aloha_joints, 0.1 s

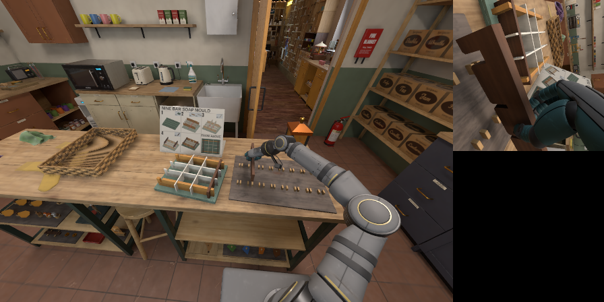R joints 51 65 86 84 -44 46 -73, 605 78 133, 50 -3 -87, 7 100 0, 8, tips 14 30 103, 19 50 104, 4 51 102. Torso joints 523. Base. Head 5 39. Camera 26 165 646, 78 6 -63, 8 -100 0
[0.889, 1.128, 1.499, 1.469, -0.765, 0.808, -1.270, 0.10, 0.014, 0.030, 0.103, 0.019, 0.050, 0.104, 0.004, 0.051, 0.102, 0.523, 0.000, 0.000, 0.000, 0.080, 0.680]

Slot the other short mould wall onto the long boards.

[0.830, 1.084, 1.466, 1.488, -0.778, 0.759, -1.184, 0.00, 0.014, 0.040, 0.100, 0.018, 0.046, 0.102, 0.004, 0.047, 0.100, 0.523, 0.000, 0.000, 0.000, 0.077, 0.680]
